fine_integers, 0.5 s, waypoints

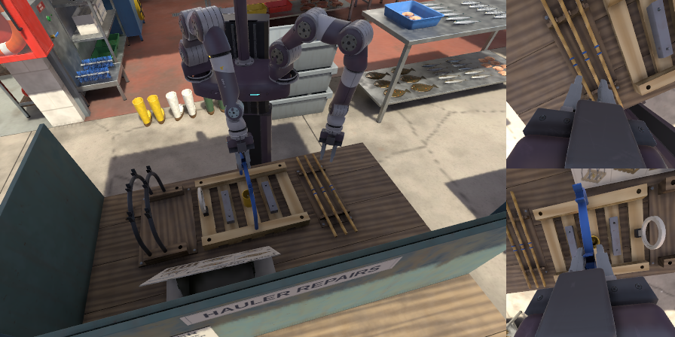R 441 56 279, 31 12 -94, 34 -94 -1, 23. L 282 398 181, 33 -8 -94, -26 -97 -1, 32. Base. Camera 1114 207 1033, -65 -11 -75, -11 99 -5
44144,5615,27884,-29862,-5228,-5144,2307,28233,39839,18145,30302,-3989,5395,3218,0,0,0

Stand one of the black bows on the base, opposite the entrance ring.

41960,2506,36417,-29879,-5250,-5270,2307,28180,39830,18155,30310,-3992,5401,3218,14,7,3
